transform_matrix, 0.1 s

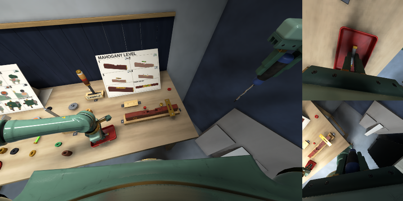R 333 -373 432, 0 -2 -100, -30 -95 2, 29. L 304 269 19, 1 -1 -100, -93 -37 -1, 10. Base. Head -4 54. Camera 107 -5 627, 58 -4 -81, -6 -100 0
right matrix: 0.953 -0.303 0.004 0.333 -0.303 -0.953 -0.020 -0.373 0.010 0.018 -1.000 0.432; gripper: 0.029
left matrix: 0.367 -0.930 0.009 0.304 -0.930 -0.368 -0.008 0.269 0.011 -0.005 -1.000 0.019; gripper: 0.010
base: 0.000 0.000 0.000
head: -0.063 0.950

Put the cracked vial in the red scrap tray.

right matrix: 0.953 -0.303 0.003 0.334 -0.303 -0.953 -0.020 -0.373 0.009 0.018 -1.000 0.432; gripper: 0.000
left matrix: 0.368 -0.930 0.008 0.304 -0.930 -0.368 -0.008 0.269 0.011 -0.005 -1.000 0.018; gripper: 0.008
head: -0.064 0.949
